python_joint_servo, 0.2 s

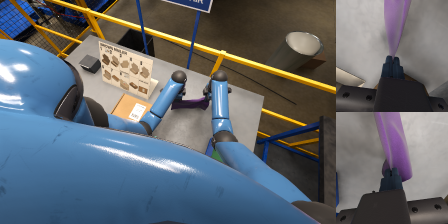R joints -20 27 71 0 -99 -96, 566 -35 141, -1 0 -100, 90 44 -1, 2. L joints -10 9 99 0 -108 -54, 481 144 144, 0 -1 -100, -90 -44 1, 2. Torso joints 774. Base. Camera 84 24 896, 36 17 -92, 42 -91 0
right.servo_j([-0.356, 0.480, 1.241, 0.000, -1.727, -1.668])
right.gripper.move(0.002)
left.servo_j([-0.172, 0.156, 1.724, 0.008, -1.882, -0.942])
left.gripper.move(0.002)
torso.move(0.774)
base.move(0.000, 0.000, 0.000)

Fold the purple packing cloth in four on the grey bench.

right.servo_j([-0.383, 0.497, 1.213, 0.009, -1.719, -1.758])
right.gripper.move(0.000)
left.servo_j([-0.170, 0.098, 1.800, 0.007, -1.900, -0.827])
left.gripper.move(0.000)
